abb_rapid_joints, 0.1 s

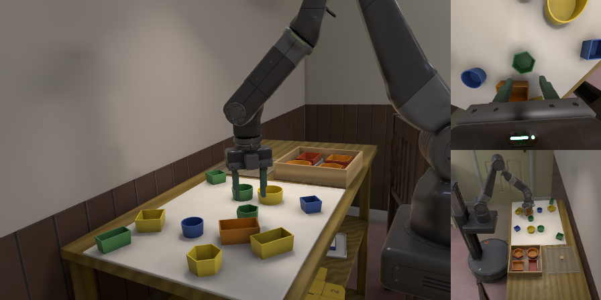R joints -15 37 99 0 43 64, 495 51 917, 0 0 -100, -75 -66 0, 57. Torso joints 481. Base. Camera 70 786 1243, 54 -81 -24, -84 -54 -6
MoveAbsJ [-15.4,37.2,99.5,-0.5,43.1,64.2], vmax, fine, tool0;
g_MoveTo 56.8;
Set_torso [481.2];
Set_base [0.0,0.0,0.0];

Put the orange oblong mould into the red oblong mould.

MoveAbsJ [-21.5,38.7,99.1,0.3,42.0,72.4], vmax, fine, tool0;
Set_base [0.0,-0.2,0.0];
